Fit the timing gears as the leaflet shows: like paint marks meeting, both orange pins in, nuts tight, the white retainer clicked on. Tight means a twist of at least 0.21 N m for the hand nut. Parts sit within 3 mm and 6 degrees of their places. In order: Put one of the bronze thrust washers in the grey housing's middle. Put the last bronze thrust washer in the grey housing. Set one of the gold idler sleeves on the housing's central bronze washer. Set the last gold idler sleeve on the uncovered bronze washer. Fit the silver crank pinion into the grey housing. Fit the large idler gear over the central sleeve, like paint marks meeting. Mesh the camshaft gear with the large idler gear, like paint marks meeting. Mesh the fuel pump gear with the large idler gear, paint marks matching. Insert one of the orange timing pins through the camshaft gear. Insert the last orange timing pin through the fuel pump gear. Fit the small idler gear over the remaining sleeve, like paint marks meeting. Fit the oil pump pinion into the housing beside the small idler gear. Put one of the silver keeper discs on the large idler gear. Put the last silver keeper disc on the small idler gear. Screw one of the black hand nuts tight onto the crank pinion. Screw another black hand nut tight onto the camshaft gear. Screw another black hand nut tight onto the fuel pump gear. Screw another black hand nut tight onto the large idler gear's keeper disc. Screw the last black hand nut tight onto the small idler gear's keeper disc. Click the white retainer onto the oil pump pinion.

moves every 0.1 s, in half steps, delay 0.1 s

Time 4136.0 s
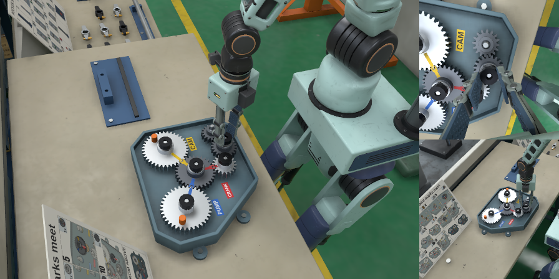C549 R524679410500600500572500570031e570535416

hold
hold
hold
R500500500500500500515
R500500500500500500509
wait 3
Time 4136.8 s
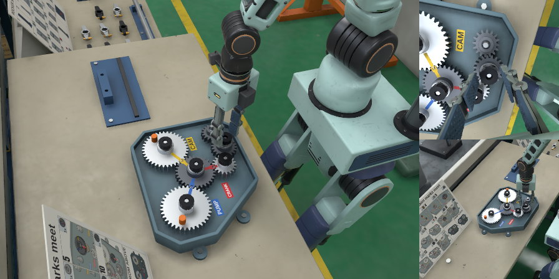C549 R524679410500600500572500570047e570535416

hold
hold
hold
hold
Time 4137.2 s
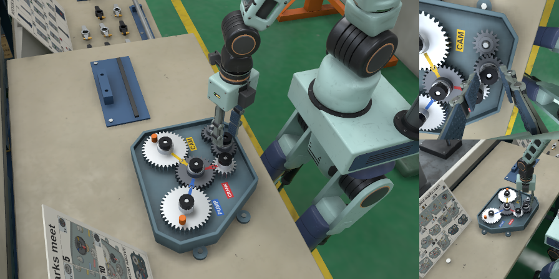C549 R524679410500600500572500570040e570535416

hold
hold
hold
R500500500500500500478
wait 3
